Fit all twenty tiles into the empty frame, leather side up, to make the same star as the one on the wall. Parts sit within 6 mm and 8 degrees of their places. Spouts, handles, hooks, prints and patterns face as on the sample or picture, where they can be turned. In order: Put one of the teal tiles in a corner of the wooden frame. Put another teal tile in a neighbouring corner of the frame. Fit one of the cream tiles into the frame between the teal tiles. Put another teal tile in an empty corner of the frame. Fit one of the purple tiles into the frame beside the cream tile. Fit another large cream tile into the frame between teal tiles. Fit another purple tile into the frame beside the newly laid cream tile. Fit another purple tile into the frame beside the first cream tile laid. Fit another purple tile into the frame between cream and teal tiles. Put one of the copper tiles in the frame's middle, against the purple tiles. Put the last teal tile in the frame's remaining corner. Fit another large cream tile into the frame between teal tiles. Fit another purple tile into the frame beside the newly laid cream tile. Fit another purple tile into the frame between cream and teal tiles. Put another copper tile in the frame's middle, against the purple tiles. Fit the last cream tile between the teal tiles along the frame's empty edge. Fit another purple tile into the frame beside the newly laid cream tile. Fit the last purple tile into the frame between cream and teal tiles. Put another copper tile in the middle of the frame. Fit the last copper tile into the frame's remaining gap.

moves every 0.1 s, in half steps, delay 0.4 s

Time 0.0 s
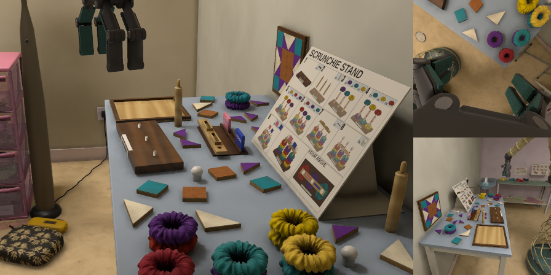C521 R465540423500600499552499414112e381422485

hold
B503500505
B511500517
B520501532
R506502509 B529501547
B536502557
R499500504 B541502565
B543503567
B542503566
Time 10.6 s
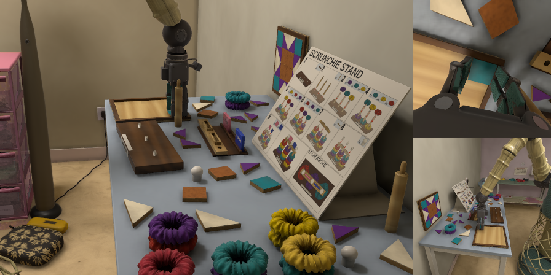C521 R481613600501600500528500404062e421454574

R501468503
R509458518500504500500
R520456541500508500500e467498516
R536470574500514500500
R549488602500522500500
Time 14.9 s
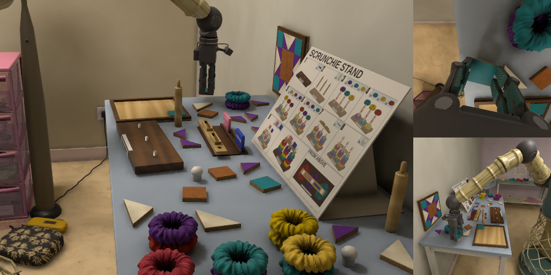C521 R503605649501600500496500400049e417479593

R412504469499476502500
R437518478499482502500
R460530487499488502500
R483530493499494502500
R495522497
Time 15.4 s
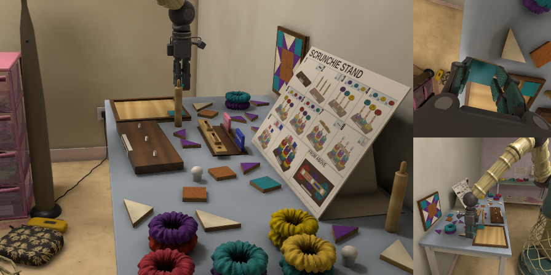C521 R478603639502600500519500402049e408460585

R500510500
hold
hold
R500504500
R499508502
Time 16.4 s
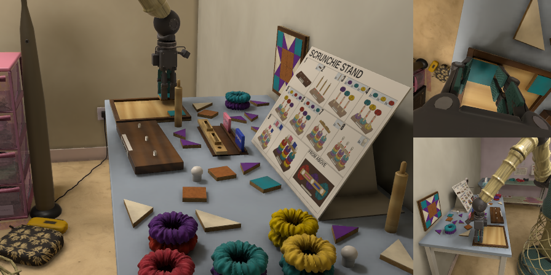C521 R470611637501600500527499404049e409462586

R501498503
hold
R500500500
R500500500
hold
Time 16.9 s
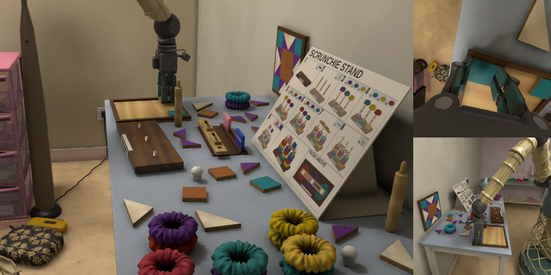C521 R471613637501600500527499404049e410464587

R500500500500500500510
R500500500500500500508
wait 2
R498496499
R498486499
R501472498501498498500
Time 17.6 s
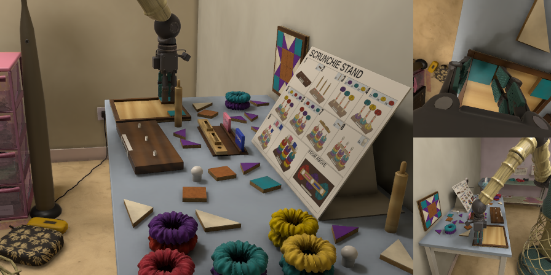C521 R471613638501600500527499404057e410464587

R509458497500488500500
R525452493500476500500
R553466483500458500500
R579484474500444500500
R591498471499436502500
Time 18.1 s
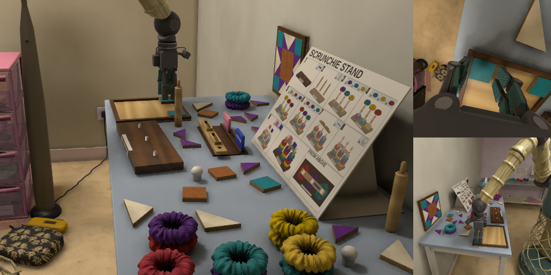C521 R471609637502600500529499404058e409461585

R590502472500436500500
R571512478500448500500
R547520484500462500500
R525524493501478498500
R507520500501492498500
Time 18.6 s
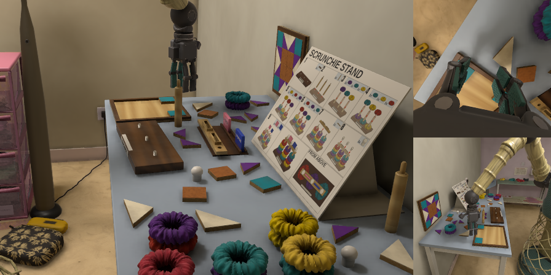C521 R490603631501600499570499429057e430459573

R499510502
R497502501500500500500
hold
hold
R498508499500500500497
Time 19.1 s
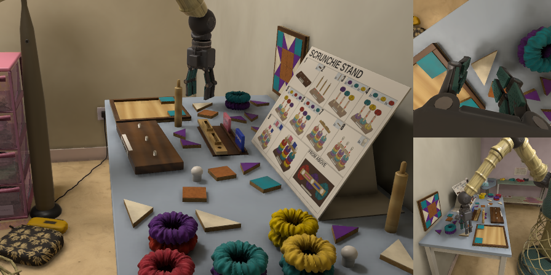C521 R499609629501600500586499448058e439463570

R498516499
R500526500
R502528501
R499522502
R497514501
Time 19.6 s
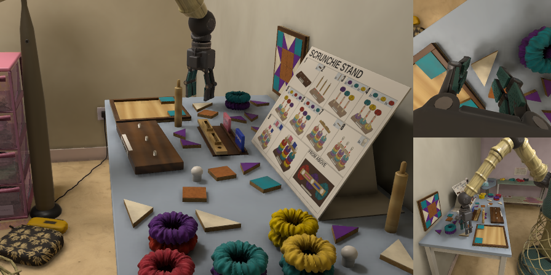C521 R499610628501600500586499448054e440465571

R498506499
hold
hold
hold
hold
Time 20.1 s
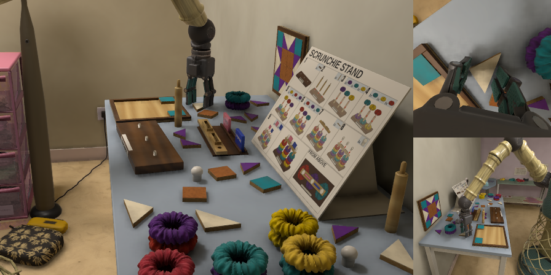C521 R499616629501600500586499448055e441468572

R500500500500500500487
hold
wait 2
R498498499
R497486501500500500496
R497470501500498500500e484482499
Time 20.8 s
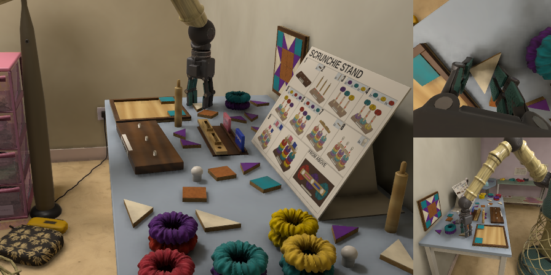C521 R499616628501600500586499448044e441468572

R494450498498486499500e482468487
R485440494498470499500e489454470
R461454483500454500500e492450463
R437478471500442500500e495452462
R425494468500434500500e496458463
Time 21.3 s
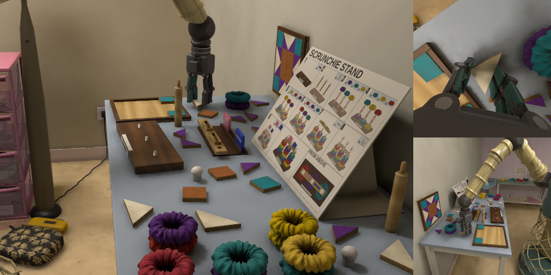C521 R498610628501600500588499452044e439464571

R424500469499434502500
R438514474499444502500
R459526482499456502500
R480532491499474502500
R494526498500490500500
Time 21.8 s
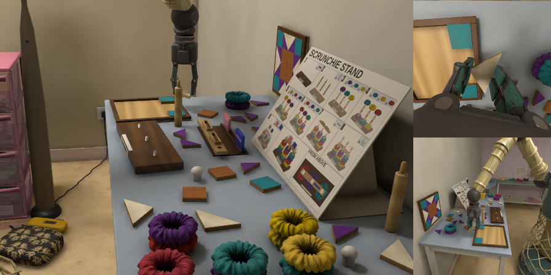C521 R484604622502600500600498499044e437453563

R500512500500498500500
hold
R500498500
hold
hold
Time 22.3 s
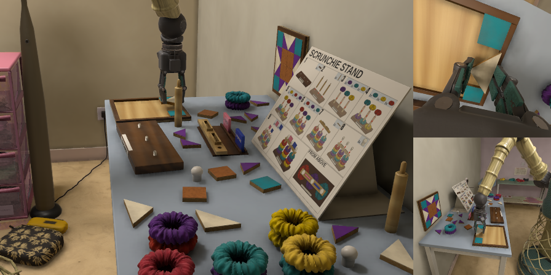C521 R476610619501600500596499527044e440453560

R500504500
R498510499
R498516499
R500516500
R500510500
R502504501
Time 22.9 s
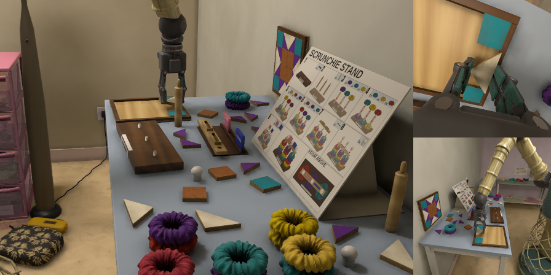C521 R476611619501600500596499527044e440454561

hold
hold
hold
R500498500500500500517
hold
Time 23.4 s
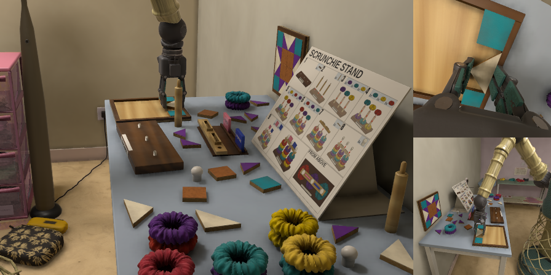C521 R477614619501600500596499527044e441456562

hold
hold
R498492499
R498476499
R511464495
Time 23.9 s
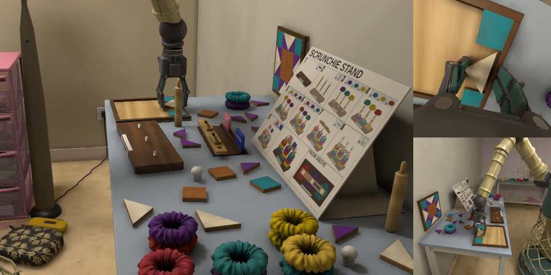C521 R477613619501600500596499527061e441456562

R531458487
R561464474
R592478462500502500500
R611490455
R618496453500502500500
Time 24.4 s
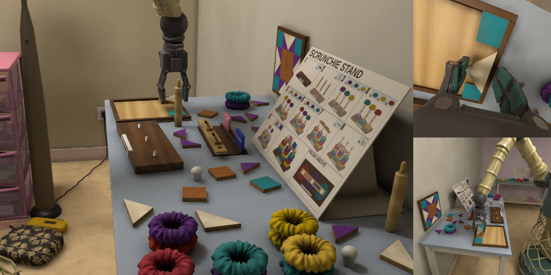C521 R480607618501600500596499527061e441452558

R619500451500504500500
R619500451
R619498451501502498500
R619498451
R619500451499502497500
